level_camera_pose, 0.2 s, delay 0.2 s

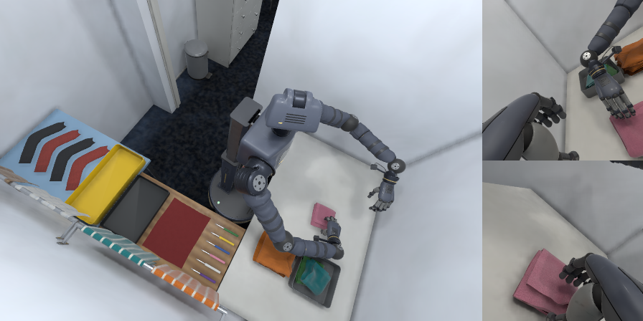R 642 1248 121, 9 97 21, 38 -23 89, 57, tips 15 11 124, 21 82 125, 4 83 125, -12 84 121, -27 85 109. L 809 1036 220, -6 97 -25, 22 26 94, 55, tips 15 -12 124, 21 -81 125, 4 -82 125, -13 -82 122, -28 -84 109. Base. Camera 2085, 11 92 38, 99 -12 0
R661812280509597521538477589057t500500500i500500500m500500500r500500500l500500500 L702759305494597475522526594055t500500500i500500500m500500500r500500500l500500500 B500500500

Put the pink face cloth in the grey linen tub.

R661814281509597522537476590057l500500499 L703758305493596473521528594055i500501500m499500500r500501500l501500500
